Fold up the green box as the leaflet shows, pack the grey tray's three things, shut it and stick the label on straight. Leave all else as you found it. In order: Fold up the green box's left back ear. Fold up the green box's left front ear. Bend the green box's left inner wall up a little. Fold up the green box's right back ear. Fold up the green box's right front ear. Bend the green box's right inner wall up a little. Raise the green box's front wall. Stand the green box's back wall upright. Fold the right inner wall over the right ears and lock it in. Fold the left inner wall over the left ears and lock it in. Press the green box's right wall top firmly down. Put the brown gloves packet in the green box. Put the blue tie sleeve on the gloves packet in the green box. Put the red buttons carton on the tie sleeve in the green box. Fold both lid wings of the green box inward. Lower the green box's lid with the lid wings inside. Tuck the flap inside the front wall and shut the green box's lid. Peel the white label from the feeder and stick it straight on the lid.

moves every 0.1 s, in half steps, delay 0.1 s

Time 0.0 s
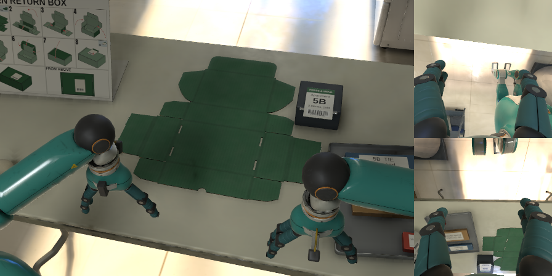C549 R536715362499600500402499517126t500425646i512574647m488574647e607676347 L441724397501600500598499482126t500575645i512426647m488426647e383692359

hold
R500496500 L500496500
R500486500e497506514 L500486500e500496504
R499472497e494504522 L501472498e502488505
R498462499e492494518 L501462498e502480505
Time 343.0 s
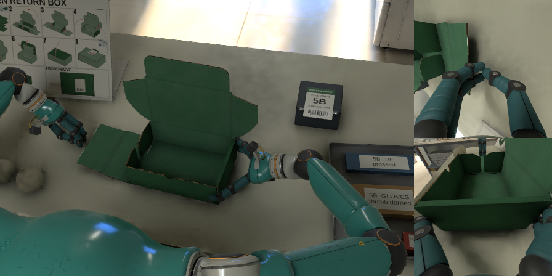C549 R495757447412538528531500595126t500409634i512596633m488589637e568716361 L397760479556581481423559526000t500506645i512496646m488497646e336716421

Rm500490505 L519500495t500495498i500504499m500504498
L514492496499500497500t500499500i500500501m500501500
L509484496498500495500t500501500i500499500m500499500
L508480498499500493500t500504500i500496500m500496500e494492499
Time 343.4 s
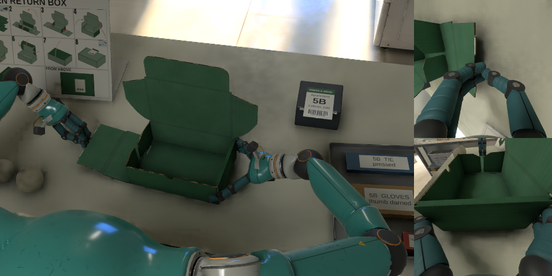C549 R495757447412538529531500595126t500409634i512595633m488588637e568716361 L400759478557580481424560525000t500506645i512497646m488497646e336716421

L508480498502500492500t500507500i500492500m500492500
L506480497504500493500t500507501i500491501m500491501
L506482497506500494500t500507501i500491501m500491501
L508480498508500498500t500510501i500489501m500488501
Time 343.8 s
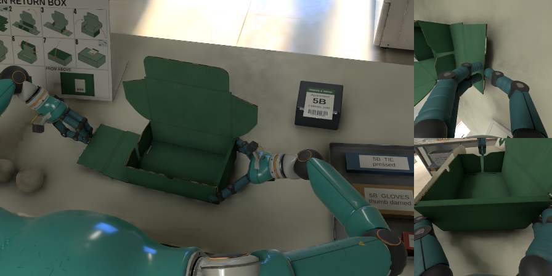C549 R495757447412538529531500595126t500409634i512595633m488588637e568716361 L402755478561577482428564527005t500512645i512489646m488490646e335715420

Rt500509505i500500501m500490505 L510482494506500501500i500491500m500491500
L510482494508500502500
L510482494510500503500
L510482494507500504500
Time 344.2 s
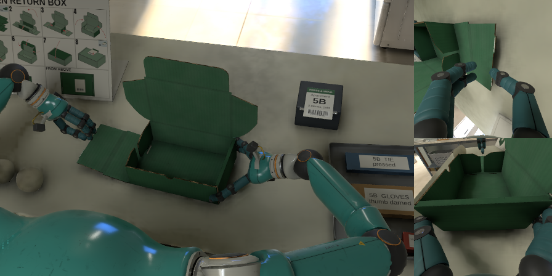C549 R495757447412538529531500595126t500410635i512598632m488588637e568716361 L404751477561579487427561531023t500521646i512480647m488480647e333714419

L510484494507500504500t500507500i500493500m500493500
L510484494508498507500t500508500i500492500m500492500
L511484492508498507500
L513486493508500507500m500496500
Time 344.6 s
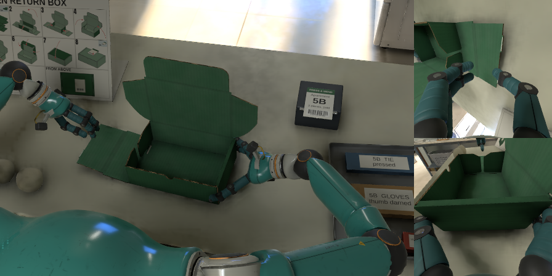C549 R495757447412538529531500595126t500410635i512598632m488588637e568716361 L406747475557582493424556534036t500527646i512474647m488474647e331712419

L513488493508500507500
L513486493508498507500
L513486493506498506500t500508500i500493500m500492500
L515488494505498507500t500509500i500492500m500491500
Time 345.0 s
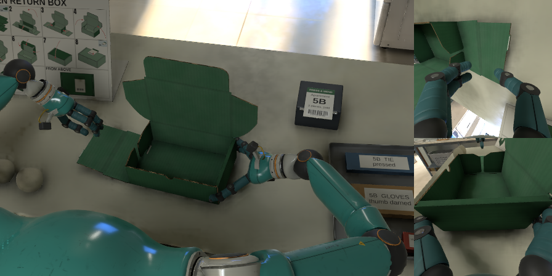C549 R495757447412538529531500595126t500410635i512598632m488588637e568716361 L409744474553585498421550536040t500529646i512472647m488472647e331710419

L515490494505498507500
L515490494504498505500i500496500
L516490493504500505500
L517488494506500506500
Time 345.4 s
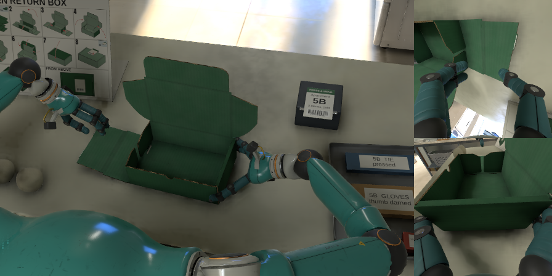C549 R495757447412538529531500595126t500410635i512598632m488588637e568716361 L412742473549587502418545536056t500537646i512464647m488464647e331708421

L517488494504498505500t500507500i500492500m500493500
L520492493502498505500
Rt500507505i500496502m500489506 L522492494502500505500
L523490492502500505500
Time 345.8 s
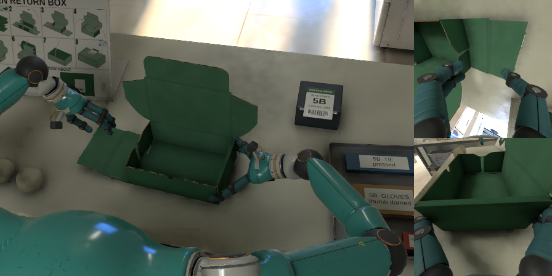C549 R495757447412538529531500595126t500410635i512598632m488588637e568716361 L416739471545589505416540537068t500543646i512458647m488458647e333707423

L523492492503498504500t500507500i500493500m500493500
L523494492503498504500i500494500
Ri500500501 L528494491501500503500
L532496488
